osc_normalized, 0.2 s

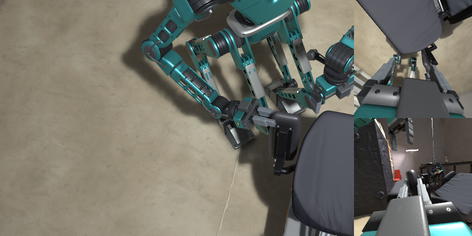R 369 -177 711, 79 53 32, 54 -84 7, 24. L 469 -58 870, 0 0 -100, 0 -100 0, 94. Camera 1008 -641 2202, -47 12 -87, 47 87 -13

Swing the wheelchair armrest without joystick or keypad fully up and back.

[-0.160, 0.158, -0.056, -0.168, -0.160, 0.002, 0.97, 0.000, 0.000, 0.000, 0.000, 0.000, 0.000, -1.00]
